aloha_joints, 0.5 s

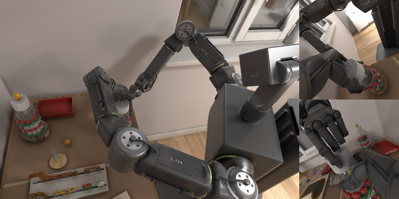R joints -66 139 29 110 -101 -33 -91, 488 -61 187, -24 91 -34, 97 26 0, 64, tips 13 0 105, 18 75 105, 3 77 106, -10 77 102, -24 89 84. L joints 100 7 -100 64 140 -81 -83, 491 -65 241, 0 0 -100, 69 72 0, 39, tips 13 -5 104, 12 -76 105, 5 -37 56, -8 -34 50, -18 -34 45. Torso joints 677. Base. Camera 322 464 915, 7 -66 -74, -96 -26 14
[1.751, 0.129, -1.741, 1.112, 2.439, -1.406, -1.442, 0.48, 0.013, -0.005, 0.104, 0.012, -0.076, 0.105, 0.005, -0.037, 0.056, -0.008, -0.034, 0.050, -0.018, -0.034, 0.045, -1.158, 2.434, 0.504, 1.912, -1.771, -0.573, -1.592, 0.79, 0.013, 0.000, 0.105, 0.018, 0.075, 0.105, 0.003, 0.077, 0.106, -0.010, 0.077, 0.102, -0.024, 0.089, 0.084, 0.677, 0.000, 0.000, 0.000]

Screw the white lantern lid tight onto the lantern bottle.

[1.904, 0.298, -1.907, 1.487, 2.374, -0.871, -0.813, 0.57, 0.013, 0.001, 0.104, 0.013, -0.079, 0.105, 0.005, -0.037, 0.061, -0.008, -0.033, 0.053, -0.018, -0.034, 0.046, -1.156, 2.435, 0.502, 1.912, -1.773, -0.573, -1.586, 0.60, 0.013, 0.011, 0.106, 0.017, 0.065, 0.105, 0.003, 0.072, 0.105, -0.011, 0.076, 0.103, -0.024, 0.089, 0.084, 0.677, 0.000, 0.000, 0.000]
